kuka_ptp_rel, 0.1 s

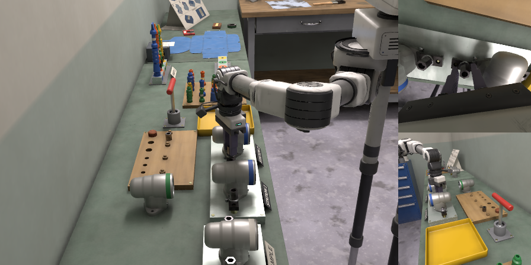R joints -64 102 92 134 83 80 -94, 583 -22 77, 0 -1 -100, 41 -91 0, 28. Torso joints 625. Base. Camera 600 1145 746, 6 -88 -46, -100 -4 -5

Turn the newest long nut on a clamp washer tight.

PTP_REL {A1 0.02, A2 0.28, A3 0.00, A4 0.01, A5 -0.16, A6 -0.15, A7 -11.69}
